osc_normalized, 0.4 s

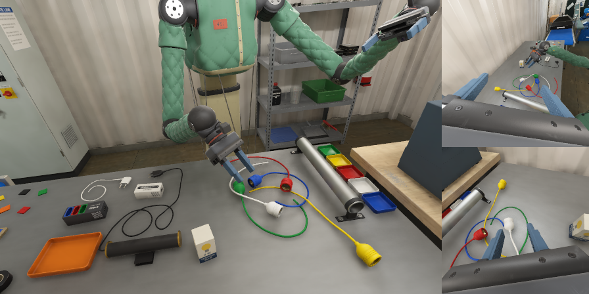R 807 -191 150, 64 40 -65, 53 -85 0, 48. L 737 292 448, 32 -89 -33, -91 -19 -38, 110. Camera 1271 -372 571, -81 20 -54, 29 95 -8

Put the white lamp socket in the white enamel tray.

[0.194, 0.318, -0.279, -0.058, 0.091, 0.026, 0.13, 0.000, 0.000, 0.000, 0.000, 0.000, 0.000, -1.00]
